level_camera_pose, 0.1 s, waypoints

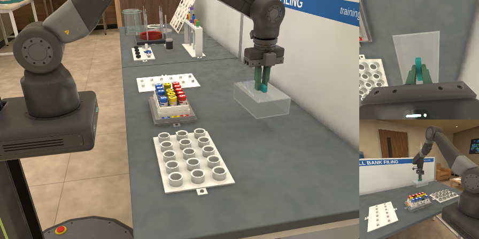R 247 364 932, 0 100 0, 97 0 25, 13. Base. Camera 502, -1 46 89, 100 3 0
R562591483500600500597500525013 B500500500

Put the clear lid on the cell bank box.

R542581491500600500597500525000 B500499500
